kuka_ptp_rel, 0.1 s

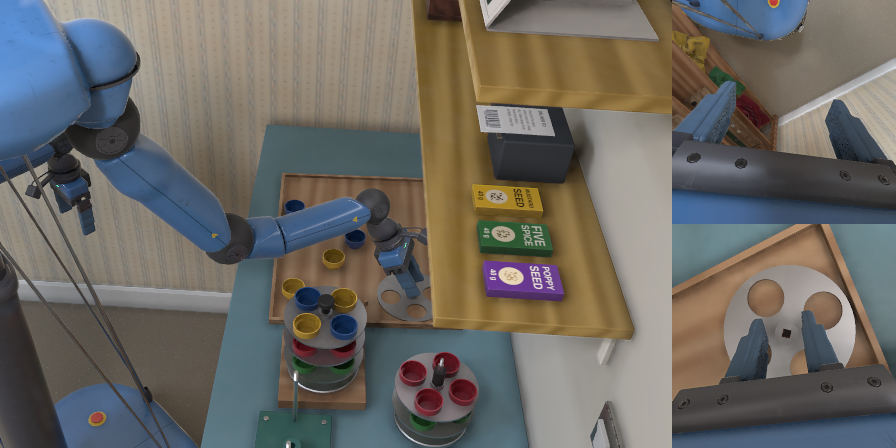R joints 16 25 66 -22 -70 -134, 623 -454 888, 25 -43 -87, -86 -51 1, 37. L joints -5 -43 139 0 -95 5, 181 207 906, 1 0 -100, 0 100 0, 94. Torso joints 761. Base. Camera -373 -1149 2085, 55 52 -65, 71 -70 5

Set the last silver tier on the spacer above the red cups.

R: PTP_REL {A1 -0.03, A2 0.19, A3 -1.26, A4 -0.18, A5 0.99, A6 0.46}
L: PTP_REL {A1 0.05, A2 0.01, A3 0.00, A4 0.01, A5 0.00, A6 -0.05}
